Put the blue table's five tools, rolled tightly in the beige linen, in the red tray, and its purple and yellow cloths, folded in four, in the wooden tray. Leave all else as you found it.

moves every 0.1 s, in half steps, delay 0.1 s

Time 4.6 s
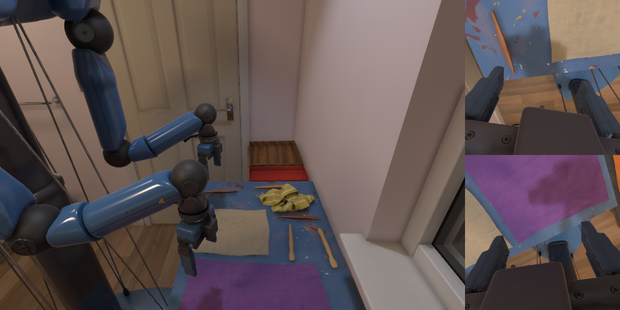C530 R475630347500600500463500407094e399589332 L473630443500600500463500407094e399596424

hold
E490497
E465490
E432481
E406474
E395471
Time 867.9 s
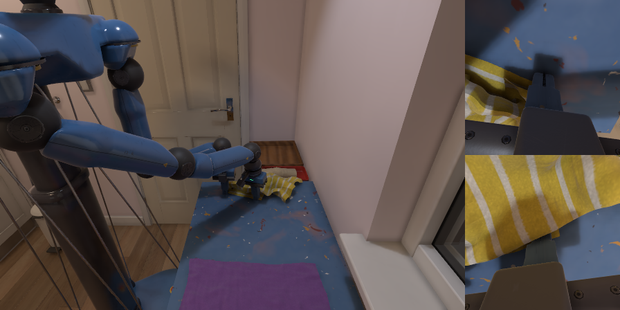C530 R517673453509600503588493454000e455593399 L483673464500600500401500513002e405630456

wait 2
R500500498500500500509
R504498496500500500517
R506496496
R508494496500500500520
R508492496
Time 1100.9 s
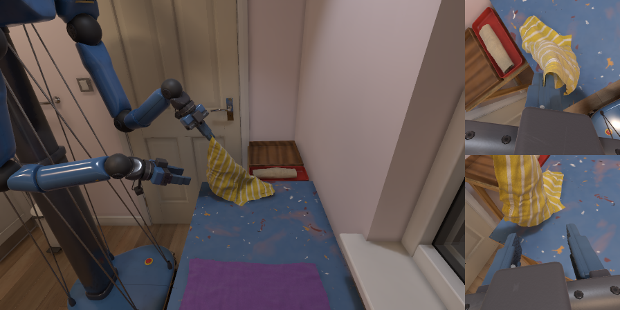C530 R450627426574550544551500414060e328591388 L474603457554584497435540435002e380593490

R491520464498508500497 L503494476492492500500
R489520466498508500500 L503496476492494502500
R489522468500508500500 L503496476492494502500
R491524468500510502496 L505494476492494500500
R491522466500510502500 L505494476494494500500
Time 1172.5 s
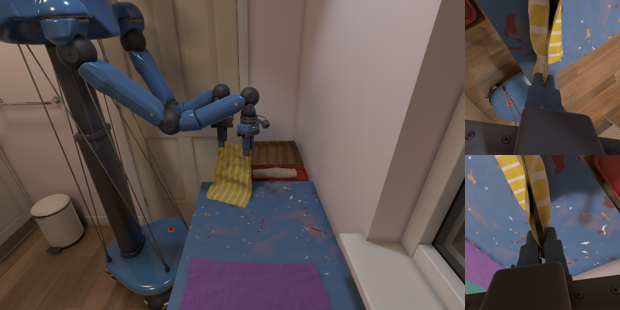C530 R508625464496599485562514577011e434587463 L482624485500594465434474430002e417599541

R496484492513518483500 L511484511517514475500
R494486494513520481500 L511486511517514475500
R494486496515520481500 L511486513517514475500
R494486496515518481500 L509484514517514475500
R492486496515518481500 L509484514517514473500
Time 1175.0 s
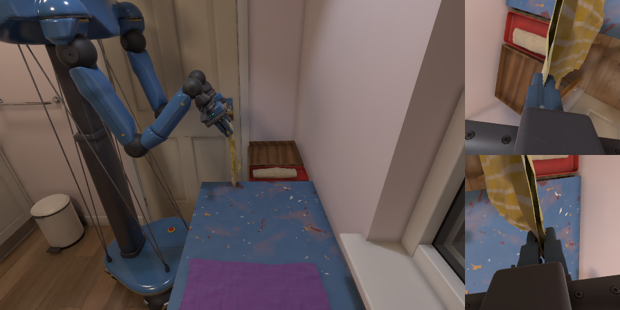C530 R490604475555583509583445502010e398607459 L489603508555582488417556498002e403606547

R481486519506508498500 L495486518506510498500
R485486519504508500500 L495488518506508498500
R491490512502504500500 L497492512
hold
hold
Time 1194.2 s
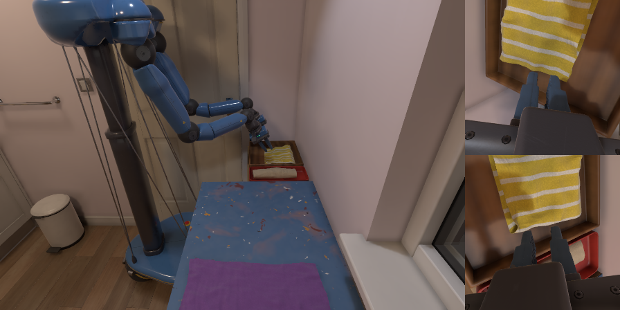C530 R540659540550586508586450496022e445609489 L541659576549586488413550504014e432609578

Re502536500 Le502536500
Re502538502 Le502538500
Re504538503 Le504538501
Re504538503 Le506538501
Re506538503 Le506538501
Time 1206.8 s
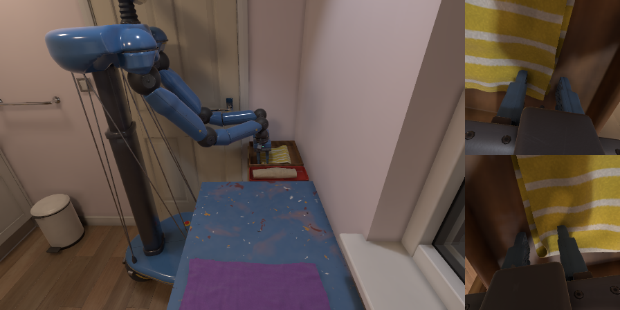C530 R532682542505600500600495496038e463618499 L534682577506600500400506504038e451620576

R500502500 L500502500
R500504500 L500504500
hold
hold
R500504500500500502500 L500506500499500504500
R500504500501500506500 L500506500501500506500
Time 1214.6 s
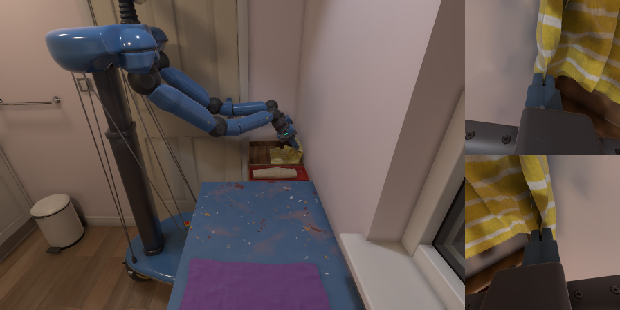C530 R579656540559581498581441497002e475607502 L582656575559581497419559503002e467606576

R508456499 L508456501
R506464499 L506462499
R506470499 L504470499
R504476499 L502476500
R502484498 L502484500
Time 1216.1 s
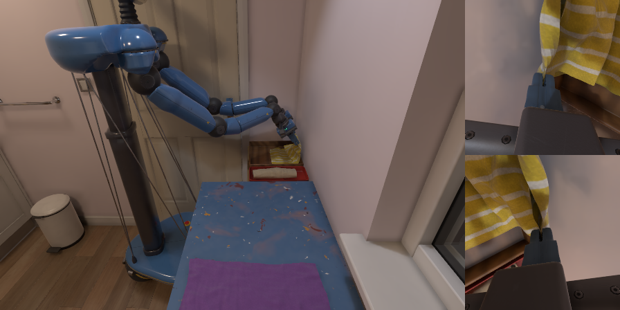C530 R577653541556583498583444497002e474608502 L579653575556582497418557504002e466607576

R480512501501500506500 L480512501501500506500
R480510501501500506500 L478512500501500508500
R478510500499500506500 L478510500501500508500
R476512500499500506500 L477512502499500506500
R476514500501500508500 L477514502499500506500
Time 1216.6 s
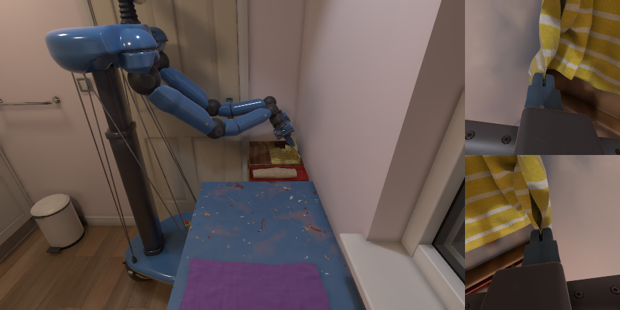C530 R571657541551586498586449497002e472610502 L573657575551586497414551504002e463610576

R476514500501500508500 L476512500501500508500
R476514500501500508500 L476514500501500508500
R474516500500502510500 L475516502501500508500
R473516502500500510500 L473516502500500510500
R473516502499500508500 L473514502500498510500
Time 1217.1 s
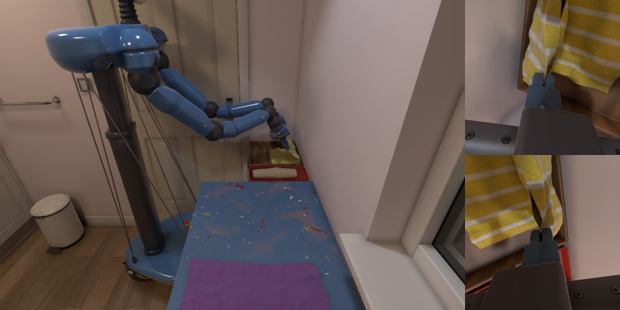C530 R564661541543590499590457496002e470612501 L566661576543590498410543504002e461612576

R474516500499500508500 L473516502501498508500
R476516500500500510500 L473518502501500508500
R478516500500500510500 L476518500501500508500
R478516500501500508500 L480516501500500510500
R480518501501500508500 L480516501500500510500
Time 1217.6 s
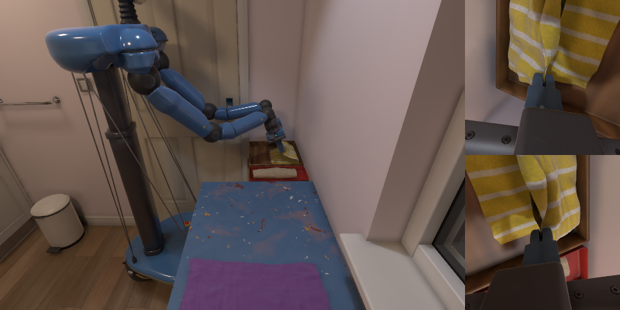C530 R558666541536593499593464496002e468614501 L560666576536593498407536503002e458614576

R482518501501500508500 L482518501501500508500
R482518501500500510500 L482520501503500509500
R482518501500500510500 L482518501502500511500
R484516499501500508500 L484516501500500510500
R486516500501500508500 L486518502499500508500
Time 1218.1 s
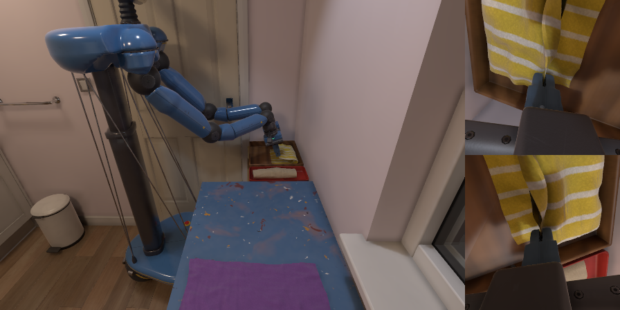C530 R553671542528596499596472496002e468614501 L555671576528596499404528504002e458614576

R488518500500500510500 L488518500501500508500
R490516500501500508500 L490516500501500508500
R492514499501500506500 L492514501501500506500
R492516499499500506500 L494514501501500506500
R494514501499500506500 L494512499499500506500
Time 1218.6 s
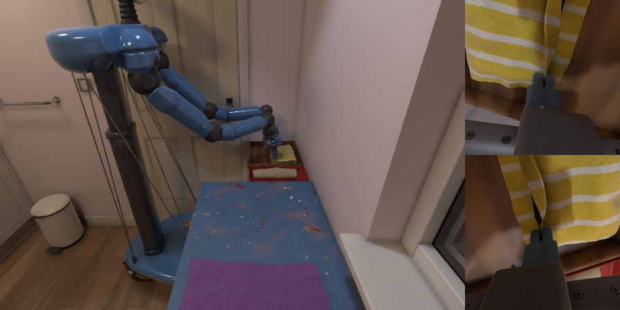C530 R550676541521598499598479496002e469613501 L552676576521598499402521504002e460613576

R494514501501500506500 L494512501499500506500
R496510499501500506500 L496512501501500506500
R498506500 L498508500
hold
hold
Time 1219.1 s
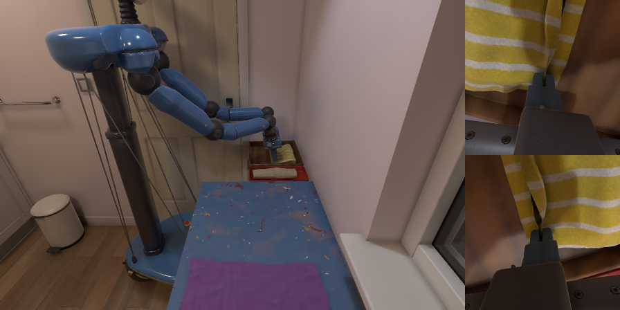C530 R549678542517599500598483496002e471611502 L551678576517598499402517504002e461612576

hold
R500482500499500496500 L500482500499500496500
R502464500500500490500 L502464500500500490500
R502456500500500488500 L502456500500500488500
R500456498498500488500 L498456500500500488500
R502456498498500488500 L500456500500500488500
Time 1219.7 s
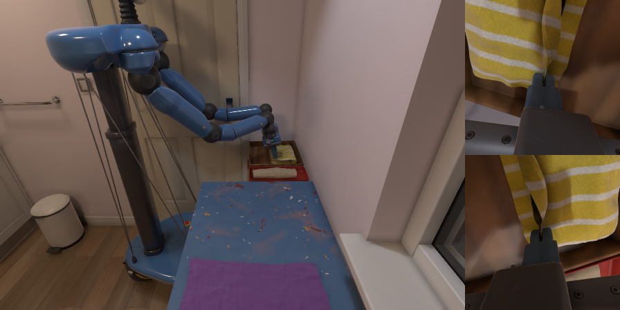C530 R550671542525597499597475496002e467615500 L552671576525597499403525504002e456616576

R502454498500500488500 L500454500500500488500
R500452500500500488500 L500452502500500488500
R498450500498500488500 L496450501500500488500
R494448501498500488500 L492448501498500488500
R490446500500500488500 L490446500498500488500
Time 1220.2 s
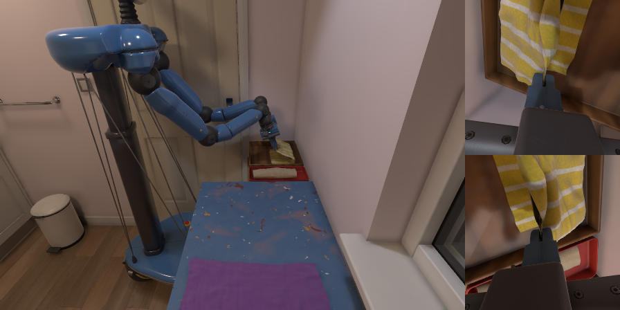C530 R549656542537593498593463496002e462618500 L551656576538593498407538504002e451620577

R488446500500500486500 L490448500500500486500
R488450500498500486500 L490450500500500486500
R488454500498500489500 L488454500500500490500
R490458500499500492500 L490458500499500492500
R490460500499500492500 L490460500499500492500
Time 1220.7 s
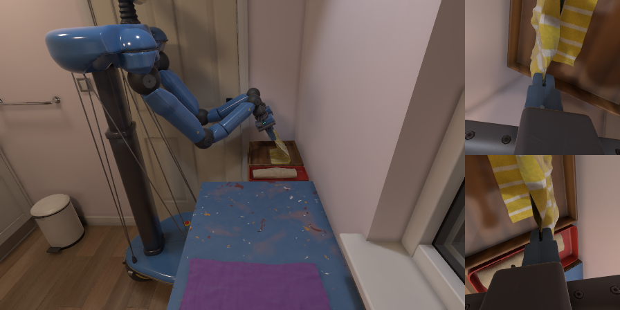C530 R546643542547588498588453497002e458621500 L548643576547588498412547504002e446623577

R490462500499500492500 L490462500499500492500
R488464500499500492500 L488464500499500494500
R488464500499502492500 L488464500501500494500
R490466500499502494500 L490466500501500492500
R490472500499500494500 L490472500499500492500
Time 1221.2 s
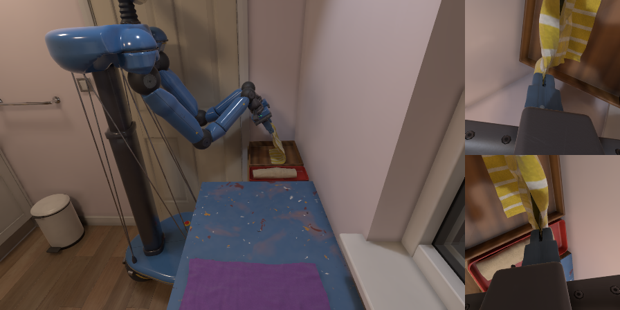C530 R543633542554584498584446496002e456621500 L545633576553585498415553504002e444624577

R494482499 L494484501
R498494500500500498500 L498494502
hold
hold
hold
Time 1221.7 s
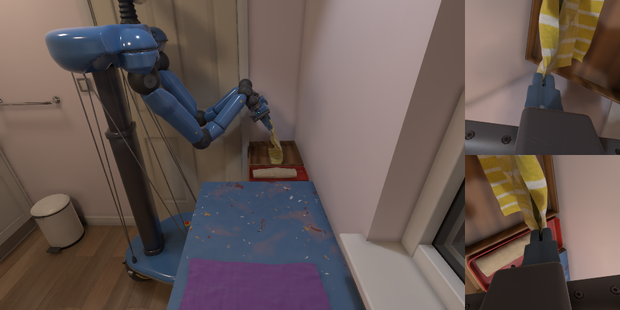C530 R542630542556583498583444496002e456622501 L544630577556583497417556503002e444625577

R498492500 L500492500
R498478500e500482500 L500476500e500482500
R500462500e500464500 L500462500e500464500
R500452498e502456500 L498452500e500456500
R498450498e502458500 L498450500e502458500
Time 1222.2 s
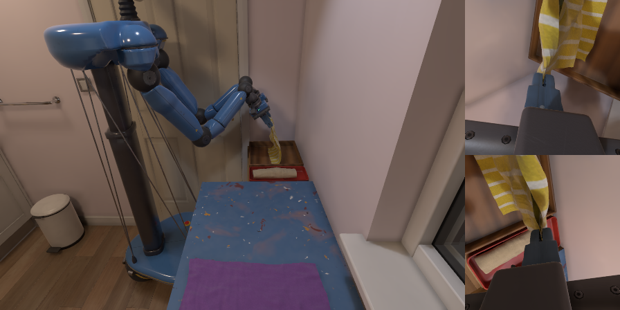C530 R542624542556583498583444496002e456615501 L544624577556583497417556503002e445618577

R498452500e502458500 L500452500e502458500
R500460500e500460500 L500460500e498460500
R500460500e500460500 L500460500e498460500
R500460500e500460500 L500460500e498460500
R500460500e500460500 L500458500e498460500
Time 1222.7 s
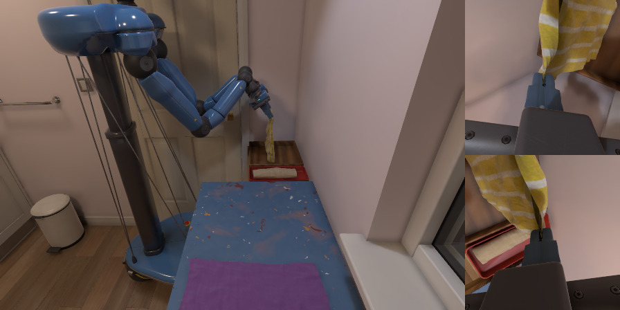C530 R542611542556583498583444496002e456603501 L544611577556583497417556503002e445606577

R500460500e500460500 L500460500e498460500
R500466500e498462498 L500466500e496462499
R500478500e495470495 L500478500e492470499
hold
hold
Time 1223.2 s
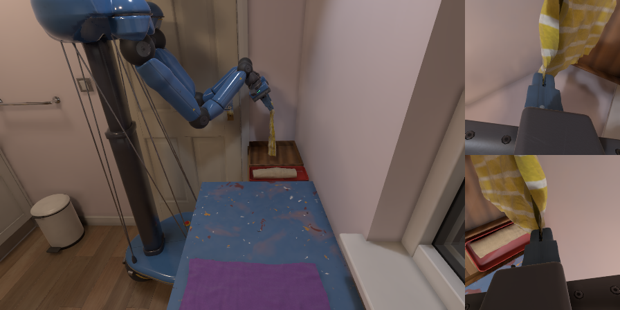C530 R542603542556583498583444496002e456595501 L544603577556583497417556503002e444598577

hold
hold
hold
hold
hold
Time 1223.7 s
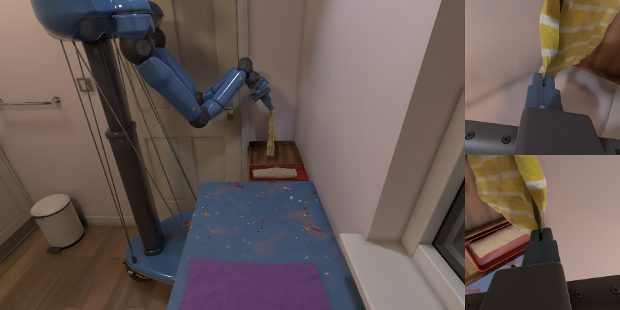C530 R542603542556583498583444496002e456595501 L544603577556583497417556503002e444598577

hold
hold
hold
hold
hold
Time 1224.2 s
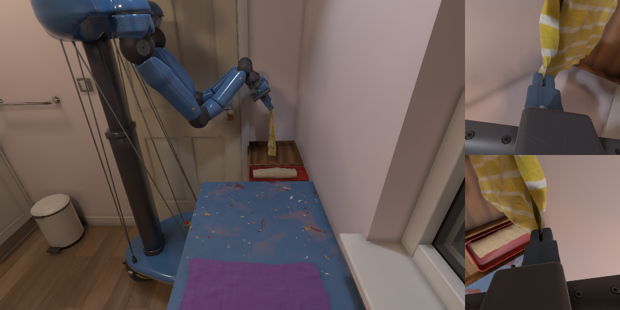C530 R542603542556583498583444496002e456595501 L544603577556583497417556503002e444598577

hold
hold
hold
R478500498 L478500500
R458500499 L457500501
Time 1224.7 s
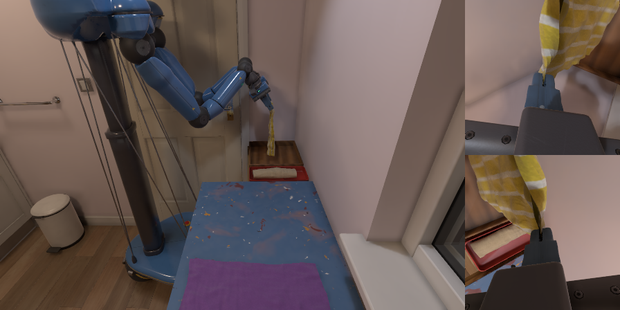C530 R541603542556583498583444496002e455596500 L542603577556583497417556503002e443599577

R449500500 L451500500
R449498500 L451500500
R454500498 L453502500
R457502501 L457502501
R459502501 L459502501
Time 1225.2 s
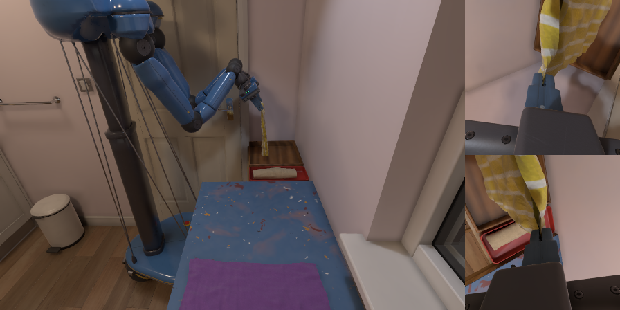C530 R527603542556583498583444496002e447600498 L529603577556583497417556503002e433603577

R460502499 L459502503
R460502499 L459502503500500498500
R459502501 L459502501
R461502502 L461502502
R461502502 L463502502
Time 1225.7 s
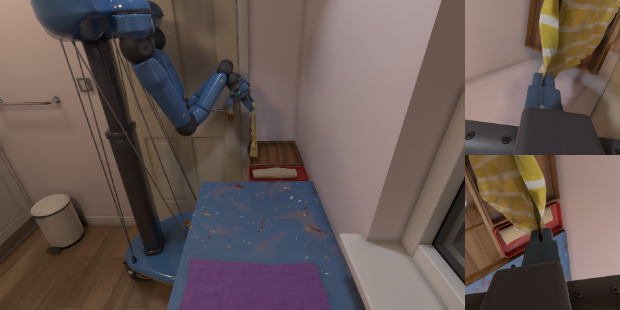C530 R516604542556583498583444496002e440603496 L518604577557582497418557503002e423607577

R463502502 L463502502
R465504500 L465504502
R467504501 L467504503
R467504501 L467504501
R467510501 L467508501502500502500
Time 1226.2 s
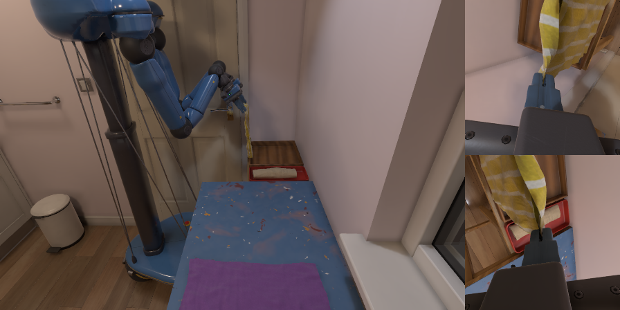C530 R507605543556583498583444496002e435605494 L508605578556583497418556503002e414609577

R467514501500500502500 L467514501
R467520501499500504500 L467520501500500502500
R469524501 L469526501499500504500
R478526500502500502500 L477528502
R484528501501500504500 L486528502502500502500
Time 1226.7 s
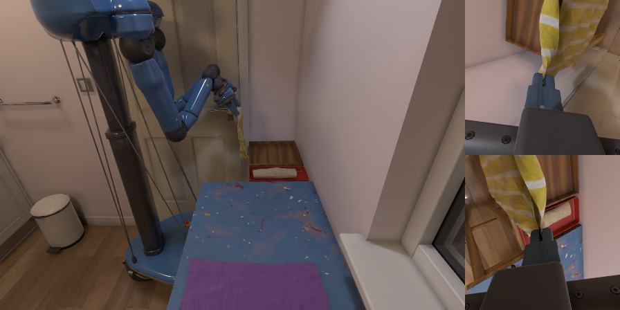C530 R498612543554584498584446496002e430607489 L499612578554584498416554504002e404610576

R492528501 L492528501
R498528500 L498528500
R502528498 L502528500
R504528499 L504528501
R504530499 L504528501
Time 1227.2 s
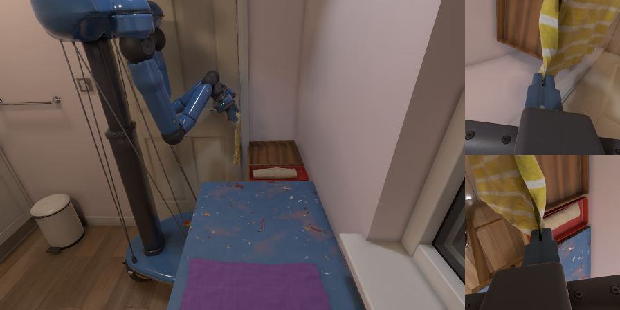C530 R498619543553585498585447496002e428608486 L499620578553584498416553504002e398610576

R504528499 L506528499
R504516501 L504518499
R502504500
hold
hold
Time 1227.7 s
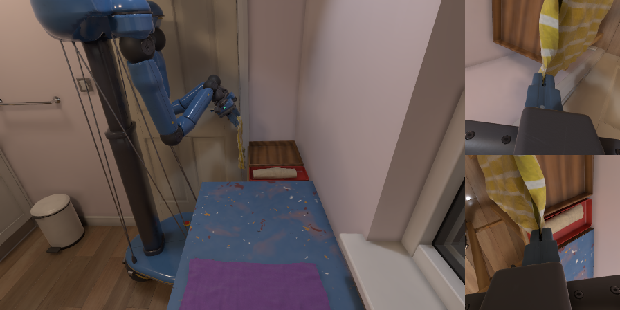C530 R499623543553585498585447496002e427608485 L500624578554584498416554504002e397610576

hold
hold
hold
R518502499 L520500499
R539502498500500498500 L538502500
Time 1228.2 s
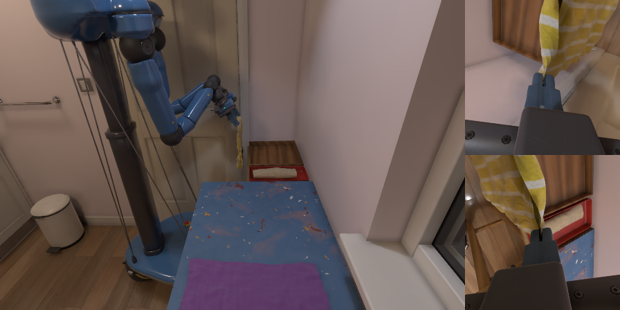C530 R500623543553585498585447496002e428608485 L502624578554584498416554504002e399610576

R547504498 L545504499
R545506497 L545504497
R543506497 L543504499
R541504497 L541506499498500498500
R539506498498500498500 L541506499
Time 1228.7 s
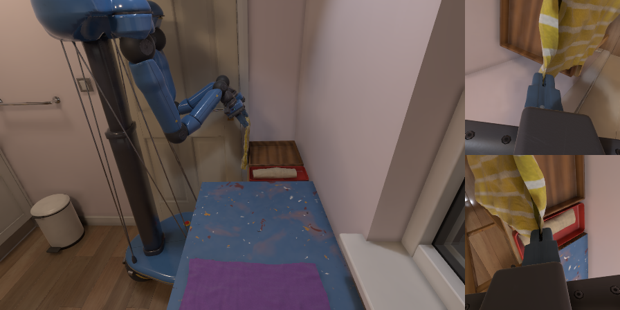C530 R513625542553585498585447496002e433606488 L514625577554584498416554504002e410609576

R541506499 L541506499
R541508497500500498500 L541506499500498498500
R541508497 L541508499
R539508498 L539510498500500498500
R537510498 L539510498
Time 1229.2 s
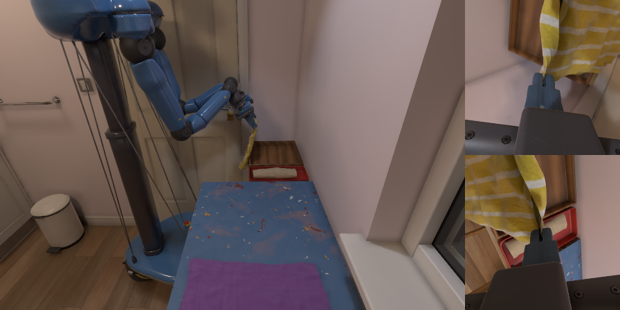C530 R524628542554584498584446496002e438605491 L525628577555584498416555503002e419608576

R537512498500500498500 L539510498
R537514498 L537514498
R539516498 L537516498500500498500
R539516498 L538516500
R537518498500500498500 L536516500
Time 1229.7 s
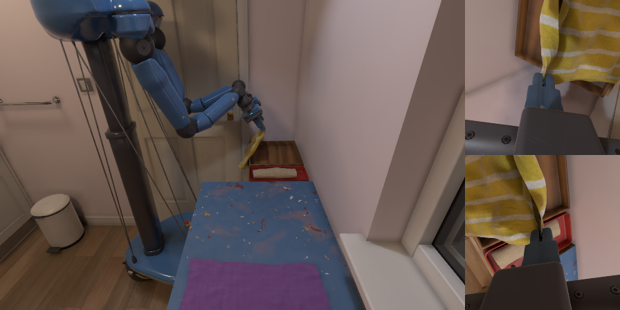C530 R535632542555584498584445496002e444602493 L536632576555583498417555503002e427605576

R535518498 L537518498
R535518498 L535518498500500498500
R535518498 L535518500
R533518497 L533518499
R531518499498500498500 L533518499
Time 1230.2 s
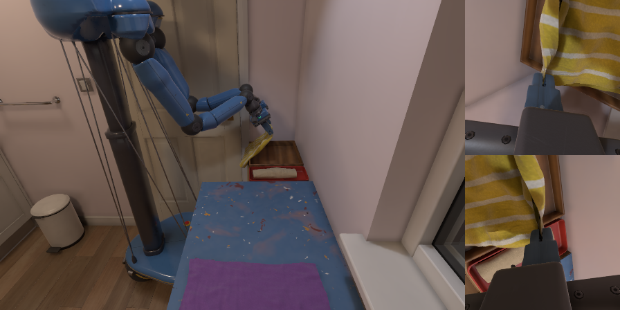C530 R545638541555583498583445496002e449600495 L546637576556583498417556503002e435602576

R533518499 L533518499500500498500
R533520497500500498500 L531520499
R531520497 L531520499500500498500
R529520499500500498500 L531520499500500498500
R531520499 L531520499
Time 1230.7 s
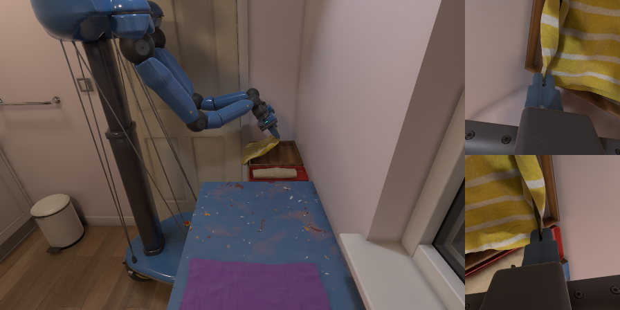C530 R554643541557582498582443496002e455597497 L556643576557582498418557504002e442599576

R529522497500500498500 L529520499500500498500
R527522498 L529520499
R527520498500500498500 L529522499500500498500
R527520498 L526522500
R527520498498500498500 L524520500500500498500
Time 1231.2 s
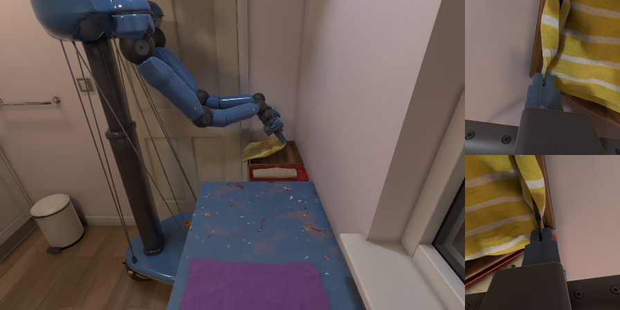C530 R562650541558582498582442496002e461593499 L564650575558582498418558504002e450594576

R527518498 L524518500
R523518498500500498500 L524518500500500498500
R520518499 L524516500
R522516500 L522516500
R523514498 L520514499
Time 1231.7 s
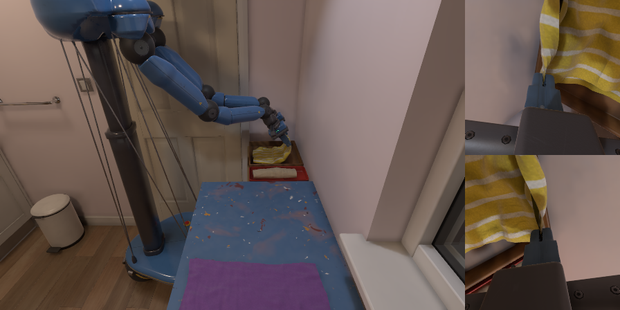C530 R570655540559581498581441496002e469586502 L571656575559581498419559504002e459587576

R521514497 L520514499
R518514499 L520514499
R518514499 L518514499
R520514499 L516514499
R512510500500498500500e555422525 L512510500
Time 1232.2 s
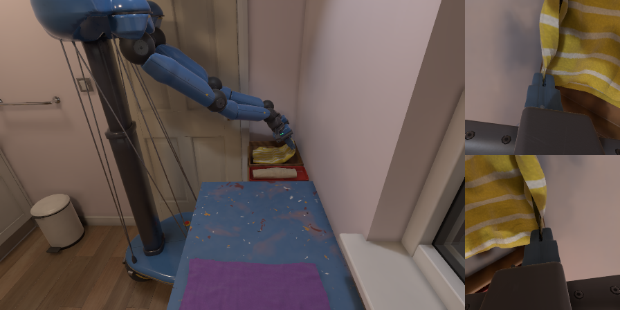C530 R575659540559581498581441496002e480573506 L576659575559581498419559504002e471575576

R502504498e530454513
L500500500500500500500
hold
hold
hold
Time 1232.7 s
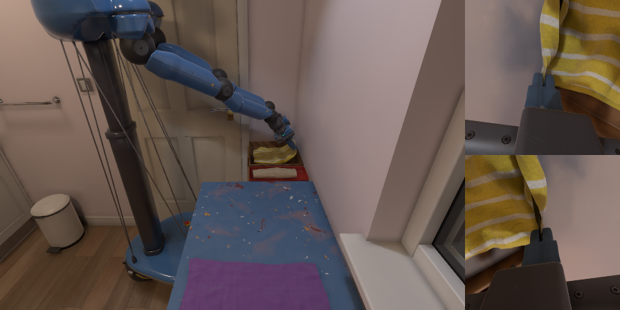C530 R575660540559581498581441497002e484567508 L577660575559581498419559504002e475569576

hold
L500502502
hold
hold
hold
hold
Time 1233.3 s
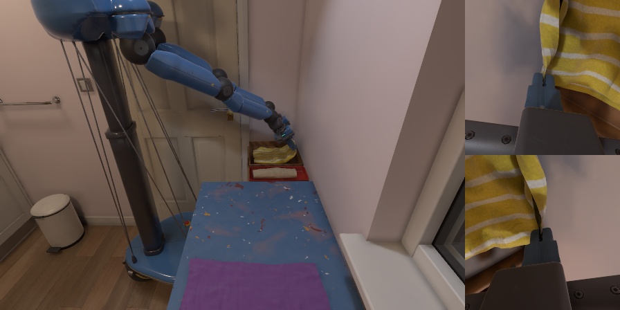C530 R575660540559581498581441497002e484567508 L577660575559581498419559504002e475569576

hold
hold
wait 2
R496496501500502500500e472546485 L496496501e469542501
R488490502 L486490502500498502500
R477486502500500502500 L477488502
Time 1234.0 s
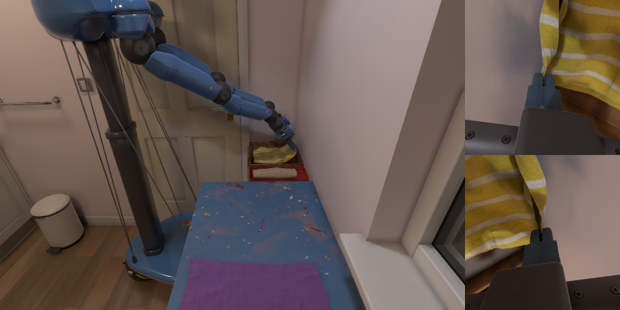C530 R574659540558581498581442496002e478576505 L576659575558581498419558503002e469577576

R475484502 L477486502
R477490502 L477490502500500500500
R477496502500500502500 L477494502500500502500
R478498500499500504500 L477498502499500504500
R476498500499500504500 L475498502499500504500
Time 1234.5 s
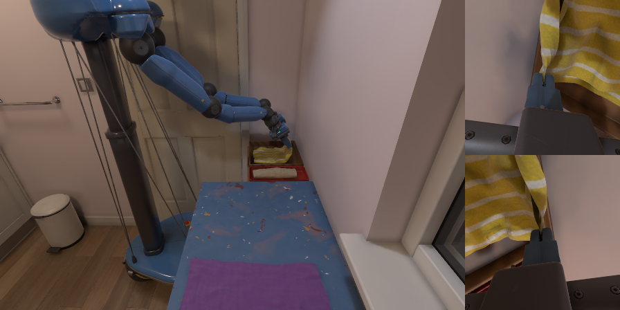C530 R567657541556583498583444497002e469586502 L568657576556583498418556503002e458588576

R471498501501500504500 L471498501501500504500
R467498501501500506500 L467500501501500506500
R467498501499500506500 L468500499499500506500
R467500501499500506500 L469498501499500506500
R467502501501500506500 L467500503501500506500
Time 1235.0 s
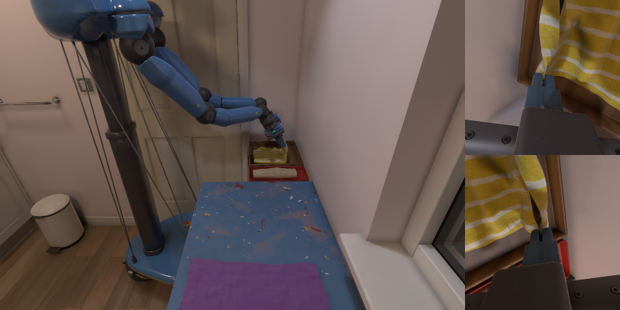C530 R558657541551586498586449496002e463591500 L560657576552585498415552503002e451594577

R469502501501500504500 L467502501501500506500
R467502501499500506500 L469502501501500506500
R467502501501500508500 L467504501501500508500
R467506501500500510500 L467506501501500508500
R467510503500500510500 L465510502501500508500
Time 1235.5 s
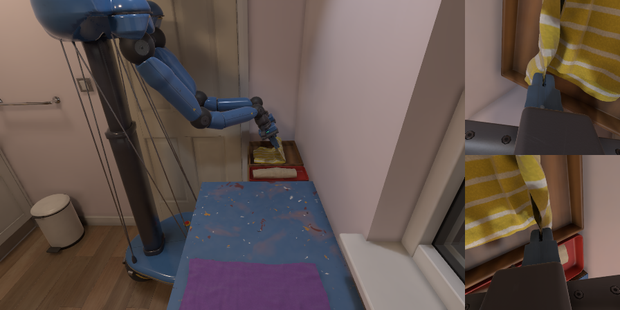C530 R550658541546589498589454496002e458595498 L551658576546589498411546503002e445598576

R465512502501500508500 L467512503500500510500
R465514500501500508500 L467514501500500510500
R469514501500500510500 L469514501501500508500
R471514501500500510500 L469514501501500508500
R471514501499500508500 L469514501500500510500
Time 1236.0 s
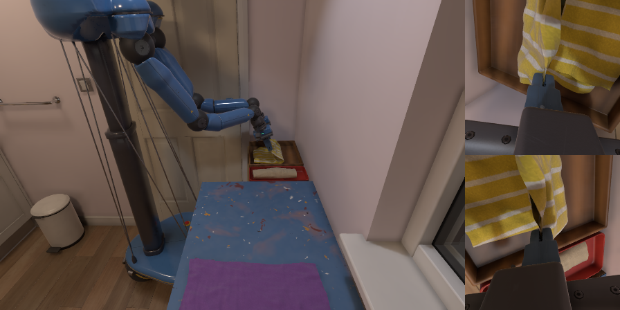C530 R541662542538593499593462496002e454597497 L542662577538592498408539504002e440600576

R471514501499500508500 L473514502501500508500
R473514502501500508500 L475514502501500508500
R476514500501500508500 L476514500501500508500
R476514500501500508500 L476516500501500508500
R478516500501500508500 L476516500501500508500
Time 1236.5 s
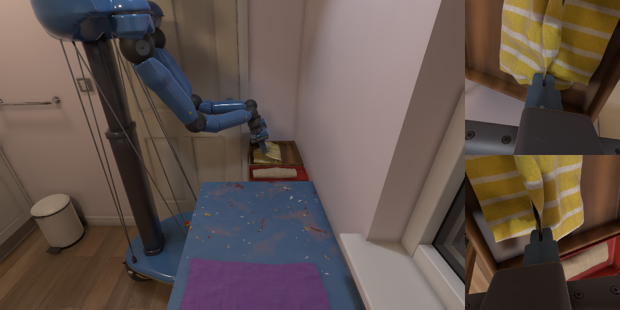C530 R534666542531595499595469496002e452598496 L535666577531595499405531504002e438601576

R478516500501500508500 L478516500501500508500
R480514501501500508500 L480514501499500508500
R482514501501500506500 L482514501499500506500
R484514501499500506500 L484514501501500504500
R484514501499500506500 L484514501501500504500
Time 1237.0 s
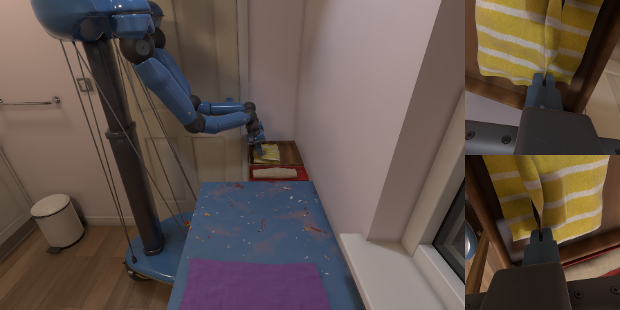C530 R528670543524597499597476496002e451599496 L530670577525597499403525504002e436602577

R484512501501500504500 L484512499499500506500
R486512500501500504500 L486512500499500506500
R488510500 L488512500501500504500
R492506501500500502500 L492508501
hold
